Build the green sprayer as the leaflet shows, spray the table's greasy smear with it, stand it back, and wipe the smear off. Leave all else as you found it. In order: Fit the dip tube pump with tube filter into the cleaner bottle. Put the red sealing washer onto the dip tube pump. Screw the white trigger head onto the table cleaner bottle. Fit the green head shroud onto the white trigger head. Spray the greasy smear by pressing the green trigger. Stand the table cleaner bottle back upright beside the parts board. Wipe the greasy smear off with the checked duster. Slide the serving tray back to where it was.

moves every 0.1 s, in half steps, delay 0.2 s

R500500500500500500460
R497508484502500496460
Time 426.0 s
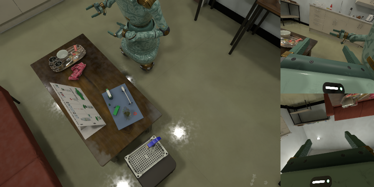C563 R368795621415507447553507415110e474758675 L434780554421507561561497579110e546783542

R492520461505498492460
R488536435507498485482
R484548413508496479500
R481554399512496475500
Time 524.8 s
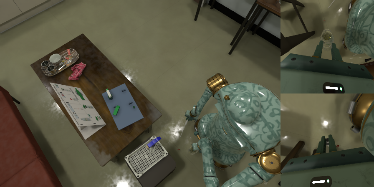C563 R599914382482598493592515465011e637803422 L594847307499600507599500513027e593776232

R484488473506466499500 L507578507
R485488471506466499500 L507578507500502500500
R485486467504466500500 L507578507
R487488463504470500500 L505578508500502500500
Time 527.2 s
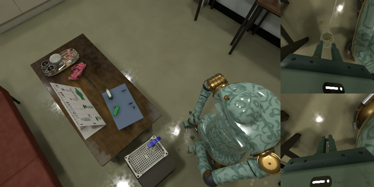C563 R593908363486599493597515517011e626809418 L597893311499600507600500508027e593789254

B513498500
B517497500
B519497500
B520497500
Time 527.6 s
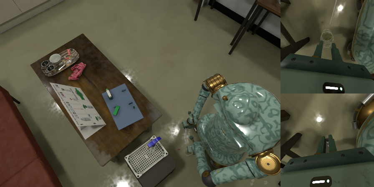C563 R590908362486599493597515517011e623809418 L594893310499600507600501508027e590789253

B520497500
B517497499
B513498499
B509499500
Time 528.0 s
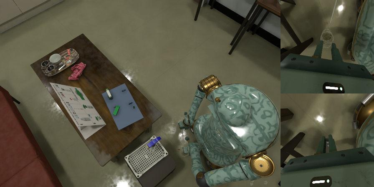C563 R581908361486599493597515517011e614809416 L586893309499600507600500508027e582789251

hold
hold
hold
hold
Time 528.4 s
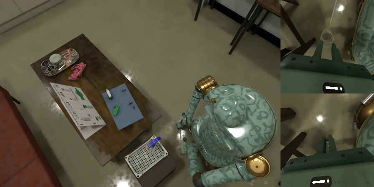C563 R577908360486599493597515517011e610809415 L582893308499600507600500508027e577789251

L500498500500500500508
L500498502
L501498510
L504496518
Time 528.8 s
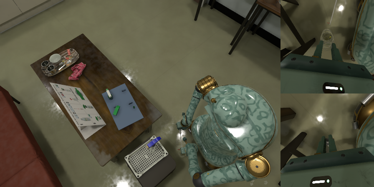C563 R577908360486599493597515517011e610809415 L582893308499600507600500508027e577789251

L504496520
L504498520
L501498516
L501498512
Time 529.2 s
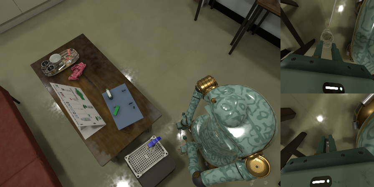C563 R577908360486599493597515517011e610809415 L582893311499600507600500508028e577790253

L501498508
L501498506
L501498506
L499498508
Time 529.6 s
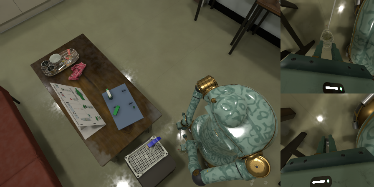C563 R577908360486599493597515517011e610809415 L582893314499600507600500508028e577790255

L499498508
L501498506
hold
hold
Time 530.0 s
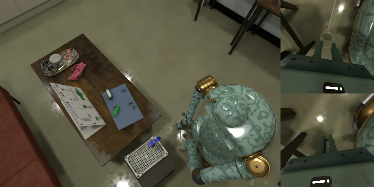C563 R577908360486599493597515517011e610809415 L582893315499600507600500508028e577791257

hold
L501498484500500500490
R500502500 L503498468
R499516506 L504502459502500500500
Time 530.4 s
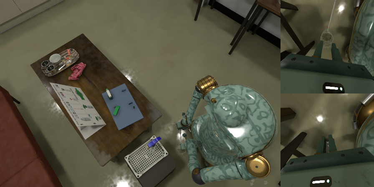C563 R577908360486599493597515517011e610809415 L582893316499600507600500508028e577791257

R497532512 L506504459
R496540518 L506510457504500500500
R496542518 L508516457506500501500
R497544516 L510522455510500501500e545520442
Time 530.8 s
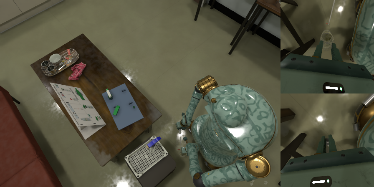C563 R577912361486599493597515517011e609810414 L583894308499600508600500508027e578790250

R497544516 L512526457510500501500e562530434
R497540512 L512528455510500501500e567530440
R499536508 L512530457512500501500e560522451
R500528502 L512530455512500501500e557516459
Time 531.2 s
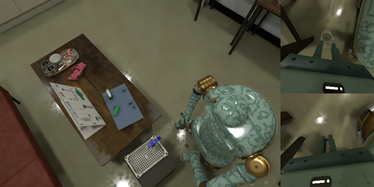C563 R576922365486599493597515517011e605812411 L585899298498599515600500508027e587794238

R500520500 L514530457512500501500e551512465
R500518498 L514530457512500501500e548510472
R500518496 L512528457512500501500
R500518496 L512528455512500501500
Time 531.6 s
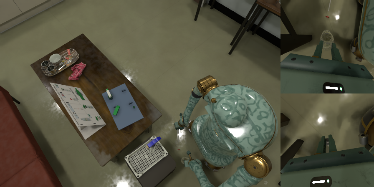C563 R576929366486599493597515517011e603814406 L588906289498597525600500508027e600798228

R502518496 L512528457512500501500
R502516496 L513526461510500501500
R502516496 L509524463508500501500
R499518494 L507518471506500499500
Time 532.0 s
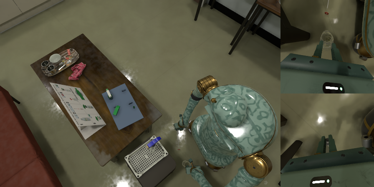C563 R575933365486599493597515517011e601816401 L591912279498594535600500508027e605799225

R500516496 L504512478504500500500
R502508496 L503506488
R500502500
hold
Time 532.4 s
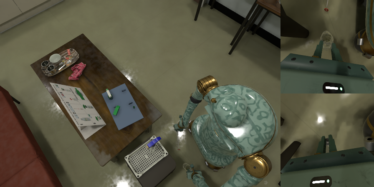C563 R576937364486599493597515517011e599817395 L593917273497592540600500508027e600798228

L500498500502500500500
hold
hold
L501498510502500502500
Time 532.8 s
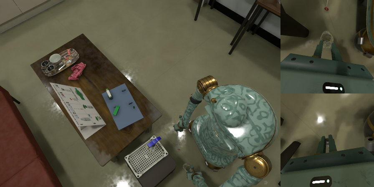C563 R576937364486599493597515517011e599818395 L593917272497591540600500508027e599798229

L500496520504500502500
L500496522506500499500
L498496522506500499500
L498496522504500502500
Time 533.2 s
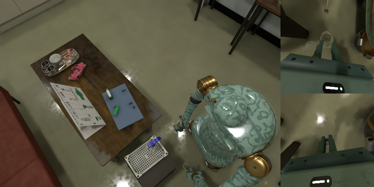C563 R576937364486599493597515517011e599818395 L593917274497591542600500508027e600798229

L500496520504500502500
L500498518506500501500
L497498516
L499496510502500500500
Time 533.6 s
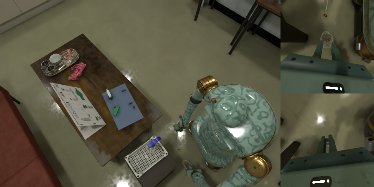C563 R576937364486599493597515517011e599818395 L593917279496589545600500508027e599799231

hold
hold
hold
L495498510496500500500
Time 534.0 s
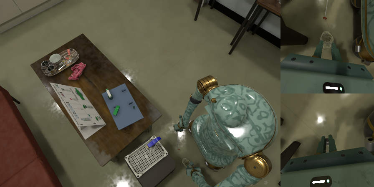C563 R576937364486599493597515517011e599818395 L592917281496588547600500508027e598799232

L490498523492500499500
L489496529490500499500
L489496529490500501500e524516502
L488496525490500501500
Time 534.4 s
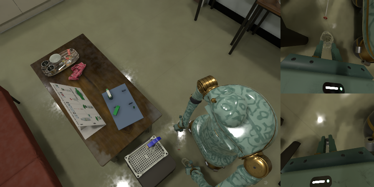C563 R576937364486599493597515517011e599818395 L591917284497590543600500508027e600800232

L489496529490500501500
L489496529490498499500
L491498529490498499500
L489498529490500501500
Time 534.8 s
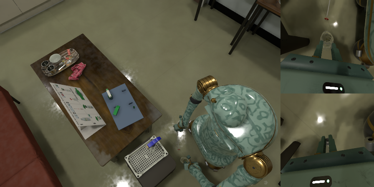C563 R576937364486599493597515517011e599818395 L588916289497594535600500508027e603803234

L488500527490500499500
L489500529490500499500
L489498529490500499500
L489500529490500499500
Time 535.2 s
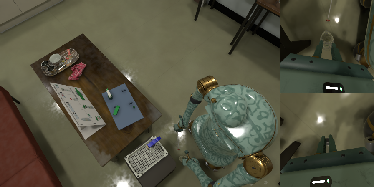C563 R576937364486599493597515517011e599818395 L586917296498596527600500508027e602805240

L488502527490500501500
L492502523492500501500
L496502518494500501500
L495504514
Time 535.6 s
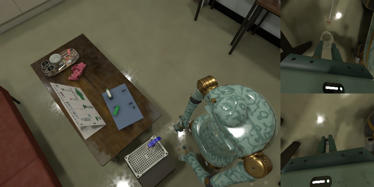C563 R576937364486599493597515517011e599818395 L583917302498598518600500508027e599807248

L497504514
L499504512500500500500
L499504512
L499506510
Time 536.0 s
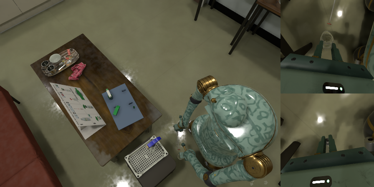C563 R576937364486599493597515517011e599818395 L582918305498599516600500508027e599808254

L499506508498500500500
L499502506
hold
hold
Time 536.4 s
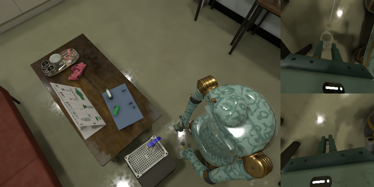C563 R576937364486599493597515517011e599818395 L582920308498599515600500508027e599809257

R502498498
R502496498
R502498496
R499500494
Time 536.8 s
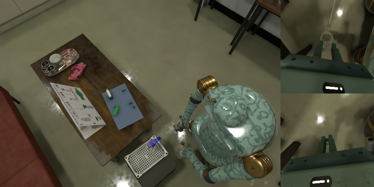C563 R576937364486599493597515517011e599818395 L582920308498599515600500508027e599809258

R499502492
R501502492
hold
R500500500
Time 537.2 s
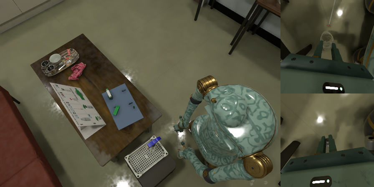C563 R576937363486599493597515517011e599818394 L582920308498599515600500508027e599809258

hold
hold
R500500498
hold
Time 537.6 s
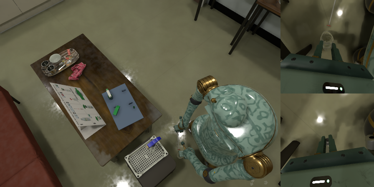C563 R576938362486599493597515517011e599818393 L582920308498599515600500508027e599809258

R502502496
R501502494
R499502494
R500502496
